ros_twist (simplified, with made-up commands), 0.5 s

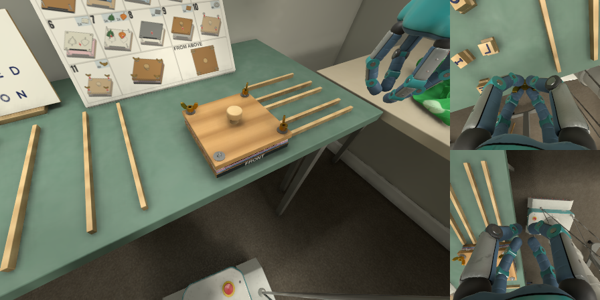R 292 -342 929, -1 -1 -100, -75 66 0, 16, tips 0 -15 123, 16 0 123, 0 15 123, -15 0 123. L 292 364 886, 0 1 -100, 51 -86 0, 10, tips 0 11 123, 11 0 123, 0 -12 123, -12 0 123. Base. Head -20 50. Camera 148 -26 1077, 60 -22 -77, -34 -94 0

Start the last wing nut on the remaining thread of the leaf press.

right_twist: {linear: {x: 0.000, y: 0.000, z: 0.000}, angular: {x: 0.00, y: 0.00, z: 0.00}}
right_gripper: {position: 0.016}
right_thumb: {thumb_x: 0.000, thumb_y: 0.000, thumb_z: 0.000}
right_index: {index_x: 0.000, index_y: 0.000, index_z: 0.000}
right_middle: {middle_x: 0.000, middle_y: 0.000, middle_z: 0.000}
right_ring: {ring_x: 0.000, ring_y: 0.000, ring_z: 0.000}
left_twist: {linear: {x: 0.017, y: -0.240, z: 0.049}, angular: {x: -0.01, y: 0.00, z: 1.03}}
left_gripper: {position: 0.000}
left_thumb: {thumb_x: 0.000, thumb_y: 0.000, thumb_z: 0.000}
left_index: {index_x: 0.000, index_y: 0.000, index_z: 0.000}
left_middle: {middle_x: 0.000, middle_y: 0.000, middle_z: 0.000}
left_ring: {ring_x: 0.000, ring_y: 0.000, ring_z: 0.000}
cmd_vel: {linear: {x: 0.000, y: 0.000}, angular: {z: 0.000}}
head: {pan: 0.00, tilt: 0.00}
